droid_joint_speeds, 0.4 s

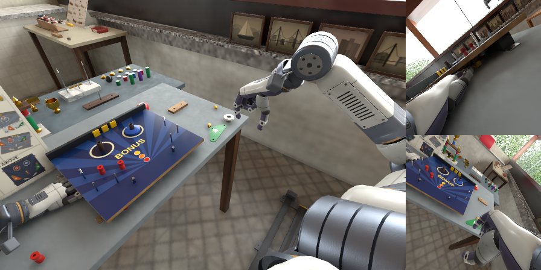R joints 146 109 -116 127 83 -87 15, 382 -441 1007, 0 0 -100, 100 10 0, 38, tips 15 11 125, 15 83 126, 6 43 74, -10 40 66, -22 39 60. L joints 46 17 -42 54 103 -60 -77, 643 30 744, 7 -48 -88, -20 85 -48, 30, tips 55 -104 74, 26 -144 97, 4 -153 103, -19 -146 97, -40 -123 85. Torso joints 613. Base. Head -39 40. Camera 115 -54 1334, 59 -48 -65, -64 -77 0

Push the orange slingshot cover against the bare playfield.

[0.00, 0.00, 0.00, -0.01, 0.00, 0.00, 0.00, 0.61, 0.000, 0.000, 0.000, 0.000, 0.000, 0.000, 0.000, 0.000, 0.000, 0.000, 0.000, 0.000, 0.000, 0.000, 0.000, 0.08, 0.40, -0.21, 0.48, -0.31, -0.01, 0.33, 0.84, 0.000, 0.000, 0.000, 0.000, 0.000, 0.000, 0.000, -0.005, -0.005, 0.000, 0.000, 0.000, 0.000, 0.000, 0.000, -0.001, 0.000, 0.000, 0.000, 0.00, 0.00]
